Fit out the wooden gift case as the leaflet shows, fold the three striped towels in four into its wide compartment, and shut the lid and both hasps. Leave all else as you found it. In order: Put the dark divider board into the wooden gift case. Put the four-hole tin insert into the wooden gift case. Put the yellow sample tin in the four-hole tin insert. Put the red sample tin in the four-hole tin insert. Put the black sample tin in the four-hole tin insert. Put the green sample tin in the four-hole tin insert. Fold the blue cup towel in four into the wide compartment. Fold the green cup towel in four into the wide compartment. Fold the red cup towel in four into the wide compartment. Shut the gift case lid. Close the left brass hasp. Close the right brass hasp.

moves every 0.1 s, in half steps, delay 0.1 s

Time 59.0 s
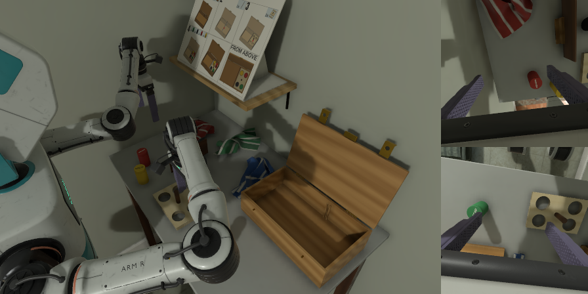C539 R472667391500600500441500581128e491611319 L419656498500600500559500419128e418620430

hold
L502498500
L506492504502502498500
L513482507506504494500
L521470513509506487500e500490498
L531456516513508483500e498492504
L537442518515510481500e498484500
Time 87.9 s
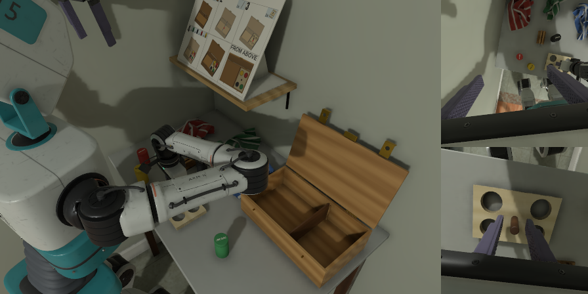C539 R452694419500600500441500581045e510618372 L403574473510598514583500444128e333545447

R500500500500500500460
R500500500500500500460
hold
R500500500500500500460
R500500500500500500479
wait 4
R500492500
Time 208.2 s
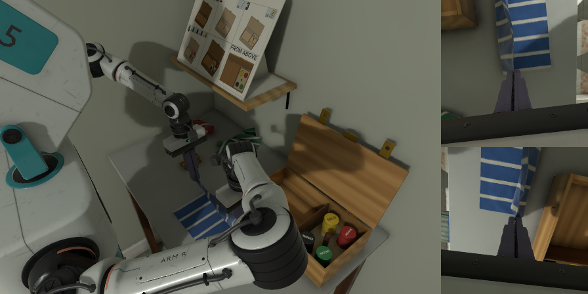C539 R505677377500600500578499563002e512586306 L468677424511598486422500437002e398585465

R470528478 L470528476
R472528478 L472528478
R475528480 L475528480e502498500
R477528481 L477528483
R481528483 L481526485
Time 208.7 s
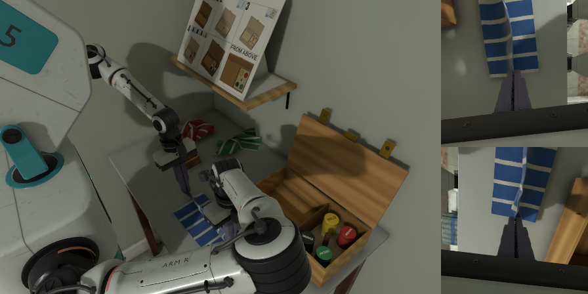C539 R497685371500600500578500563002e513588303 L460685418510599486422500437002e397586466

R483528487 L481526485
R483526487e500504504 L483526485
R483526487 L483526487e504520504
R485524487 L485526489e501530510
R487522491 L489524491e501524508
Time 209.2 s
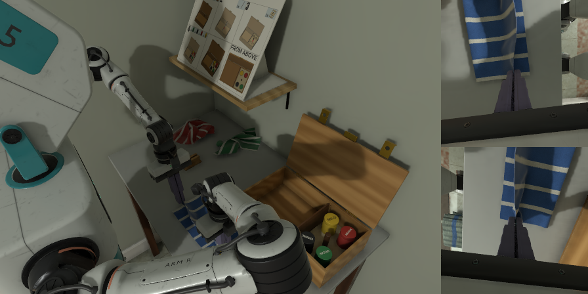C539 R492693367500600500578500563002e513590304 L455692414510599486422499438002e399589466

R489522493 L491522493
R494518494 L492518495
R496514496 L494514496
R496512496 L496510496
R498508498 L498508498
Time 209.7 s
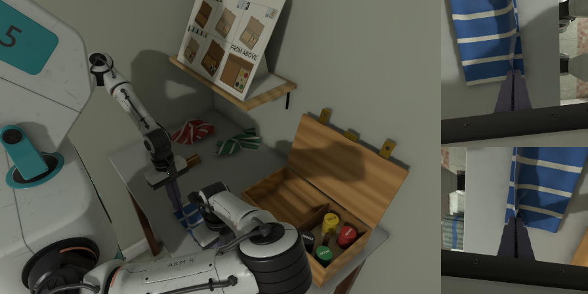C539 R490698365500600500578500563002e514593304 L453698412510598486422499438002e400594467

hold
R500500500
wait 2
R502500500 L500500500
R504502502 L500502500500498498500
R504504504 L500504498
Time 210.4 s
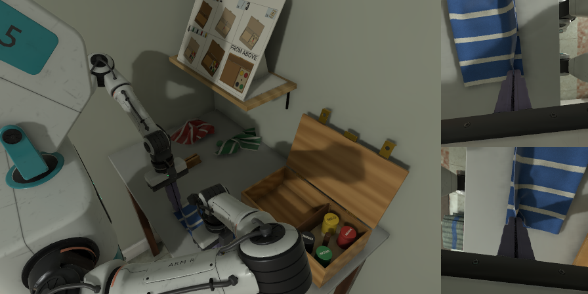C539 R490699365500600500578500563002e514593305 L453699411511598486422500437002e400594467

R504506504 L500504496
R506506504 L500506496
R508506501 L500506496
R506504502
R504502502 L500502498
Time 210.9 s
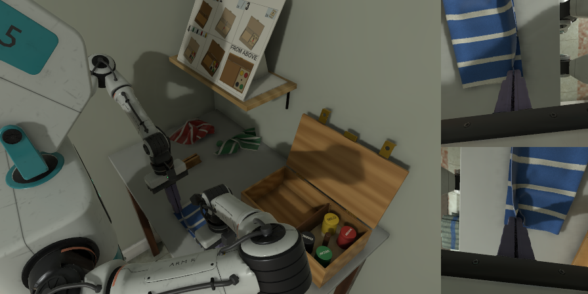C539 R491700365500600500578500563002e514594305 L452700411511598486422500437002e401595467

hold
hold
hold
R500500500500500500533 L500500500502500500533
hold
L498500500500500500500
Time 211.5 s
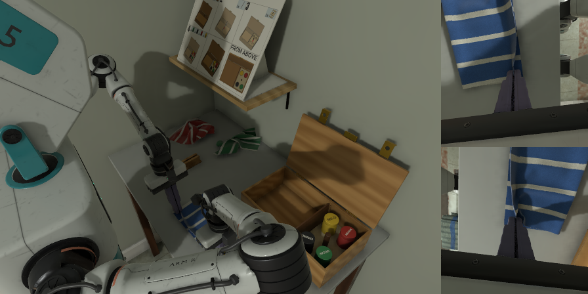C539 R492701366500600500578500563002e514594305 L452701410511599487422501437002e401595466

hold
L500500500
hold
hold
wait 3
R500494500 L500494500
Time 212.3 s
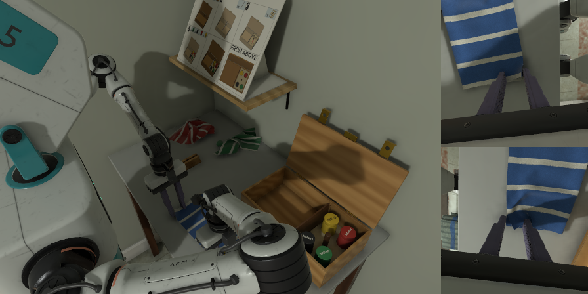C539 R492701366500600500578500563035e514594305 L452701411511598487422500437035e401595467

R500486500 L500486500
R500474500 L500474500
R500466500 L500466502
R498456500 L500458502
R498452500 L500452500
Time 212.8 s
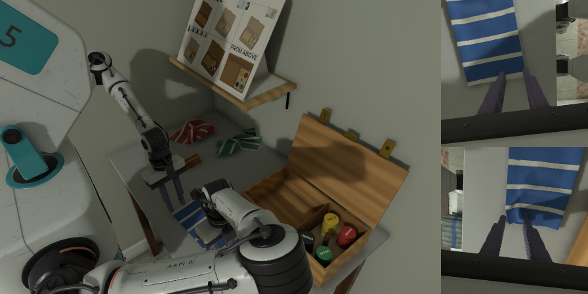C539 R492694366500600500578500563035e514592303 L452694411511598487422500437035e399592467

R500454502e491472491 L500454500e486472497
R500462500 L500460500
R500474500 L500472498
R500482500 L500484498
L500492500
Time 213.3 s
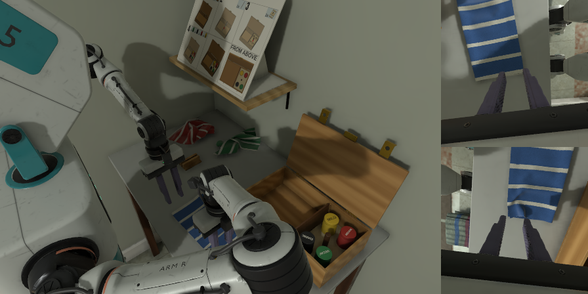C539 R492684366500600500578500563035e512586300 L452684410511598487422500437035e395586466

R500498500
hold
hold
R500500502500494500510 L500498504498500500500
R498500504500490500500 L499492510496500498500
R497498508500484500500 L497486518494502494500
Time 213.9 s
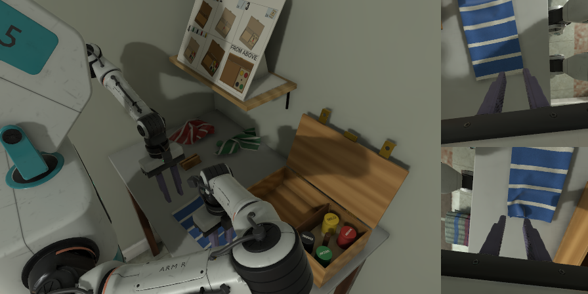C539 R492683366500600500576500565035e512586300 L452683411511598486422500437035e394586467

R497498512500476500500 L497482522491502493500
R497498516500470500500 L496476528489502493500
R495498518500468500500 L494474532487502491500
R495498518500466500500 L494472534487502491500
R495498518500466500500 L496472534487504491500
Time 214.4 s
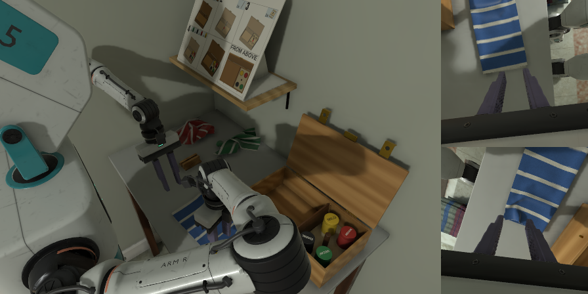C539 R490683370500600500557500582045e512586303 L451677419519595476421500438035e379590472

R495498518500466500500 L496470534487504491500
R495498518500466500500e497498520 L494472534485502491500
R495498518500466500500 L496472534487502491500
R495498518500466500500 L496474532489502491500
R493502518500464500500 L500480528489502493500
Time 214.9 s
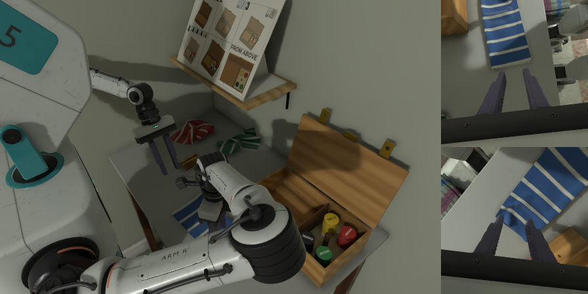C539 R489682375500600500527500596045e512587308 L450668428527589464419500441035e362596474

R493504522500466500500 L504486526492500495500
R491508523500466500500 L506492524496500498500e496494498
R491510523500466500500 L507496518e504492500
R492512525500466500500 L509498515
R490512525500466500500 L509502515
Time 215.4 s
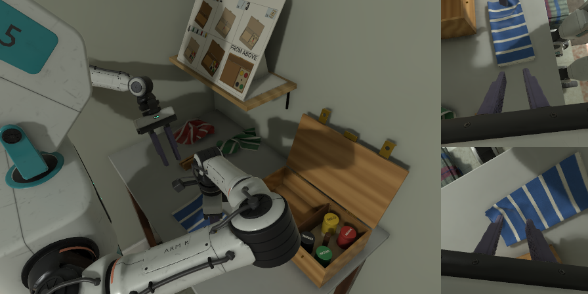C539 R487684381500600499494501600045e512589315 L451665434529587459419500441035e357598473

R490512525502466500500 L511500515
R490512525502466500500 L511498515
R490512525500466500500 L511500515
R490512525500466500500 L509502515
R490512525500464500500e492506529 L509500515
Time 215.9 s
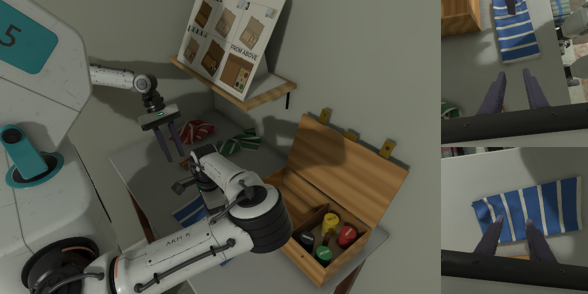C539 R484687388500600499461501592045e511593322 L454665439529587459419500441035e360598474

R492512525502466500500 L511500515
R491510521502470500500 L509500513
R493508516500474500500 L509500511
R495506512500482500500 L507500508
R497504508500490500500 L502500506
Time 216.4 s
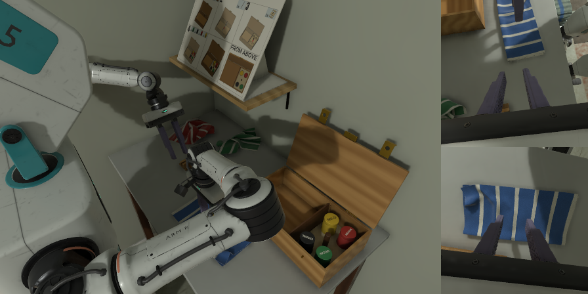C539 R481690394500600500437500577045e509596329 L456666442529587459419500441035e362598474

R498502504500494500500
R500500502
hold
hold
R500506498
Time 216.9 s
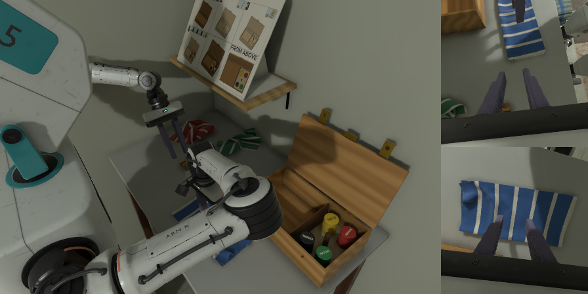C539 R481690395500600500434500575045e509596330 L456666443529587459419500441035e362598474

R502512498
R504518498
R504524496500498500500
R504530494
R506530496502496500500
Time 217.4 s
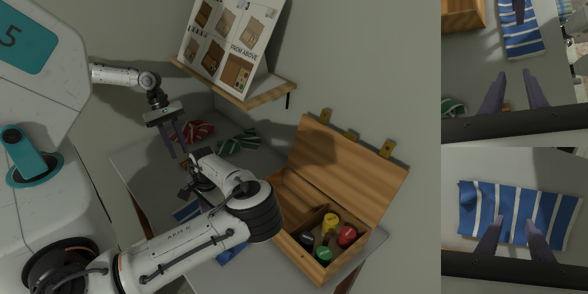C539 R482695394500600500433500574045e509598330 L456666443529587460419500441035e362598474

R504526498
R504522498
R502516498
R500512500
R500510500
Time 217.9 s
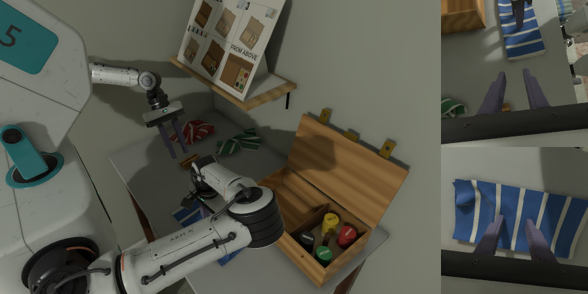C539 R483701393500600500432500573045e510602330 L456665443529587460419500441035e362598474

R500508500
R500506500
R500506500
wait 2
R500502500 L502500500
R500498500
R500492500
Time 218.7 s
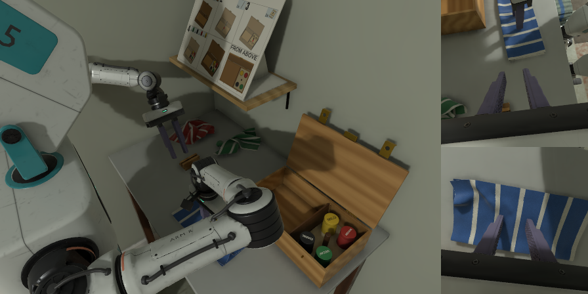C539 R483702393500600500432500573045e510603330 L456665443529587460419500441035e362598474

R500486502
R496488504
R493494509
R491502509
R494506506
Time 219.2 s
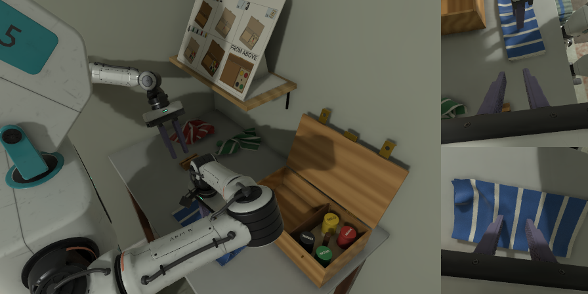C539 R482700394500600500432500573045e509602331 L456665443529587460419500441035e362598474

R498510502
R500510500
R500510500
R500508500
hold
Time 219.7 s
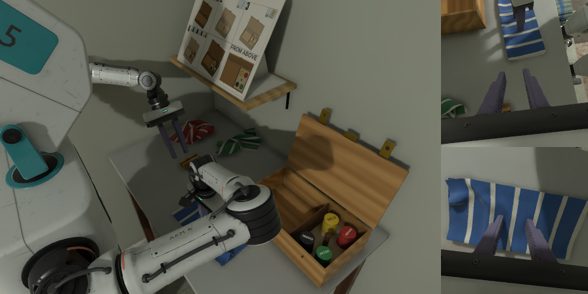C539 R481702395500600500432500573045e509603332 L456665443529587460419500441035e362598474

hold
R500504500500500500493
hold
hold
hold
hold
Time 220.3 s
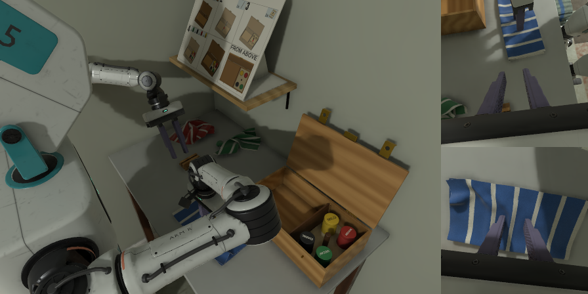C539 R481702395500600500432500573038e509603332 L456665443529587460419500441035e362598474

hold
R500504500500500500494
hold
hold
hold
R500504498500500500494
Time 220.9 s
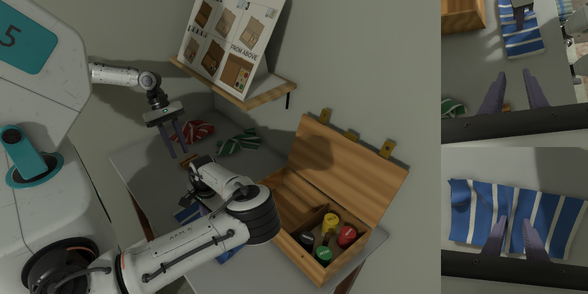C539 R481702395500600500432500573032e509603332 L456665443529587460419500441035e362598474

hold
hold
hold
R500504498498498500494
hold
hold
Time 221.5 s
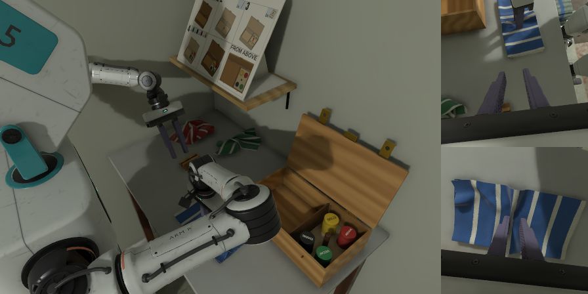C539 R481702395501600500431500573020e509603332 L456665443529587460419500441035e362598474

hold
R498504500500500500493
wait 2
R500504498
R500504498500500502493
R500504498500500502493
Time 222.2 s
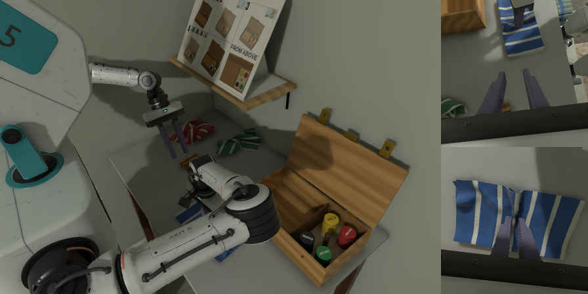C539 R481702395501600500432500573014e509603333 L456665443529587460419500441035e362598474

hold
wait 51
R498500500
R498494500e498486500
R500482500e498484500
R500470500
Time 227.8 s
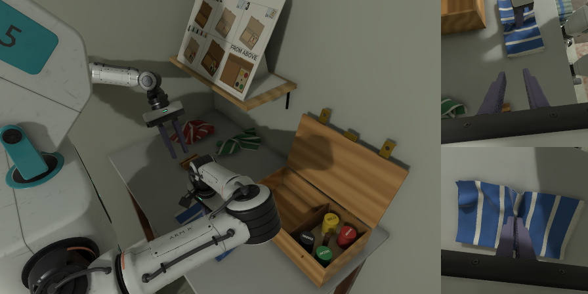C539 R481702395500600500432500573005e509602332 L456666443529587460419500441035e362598474

R500464498
R500460500
R500458500
R500458500
R500458500
